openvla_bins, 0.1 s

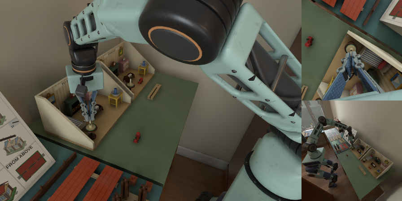R -209 48 660, -13 76 64, -91 17 -38, 3. Base. Camera 557, 10 -81 -58

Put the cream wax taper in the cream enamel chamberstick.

128 130 129 128 128 128 1 128 128 128
